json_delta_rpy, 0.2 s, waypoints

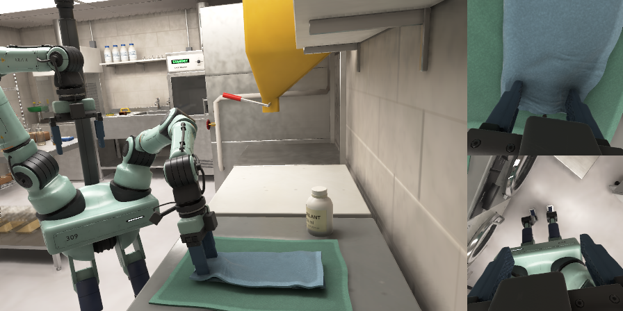R 243 -72 1145, 0 0 -100, 0 -100 0, 94. L 564 104 879, 13 12 -98, 69 -72 0, 62. Camera 1209 -227 1294, -81 54 -22, 56 82 -7

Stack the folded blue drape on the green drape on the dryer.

{"right": {"position": {"x": 0.1, "y": 0.0, "z": -0.1}, "rotation": {"roll": 0.0, "pitch": 0.1, "yaw": 0.1}}, "left": {"position": {"x": -3.7, "y": 3.9, "z": 25.9}, "rotation": {"roll": 0.1, "pitch": 0.2, "yaw": -0.1}}}
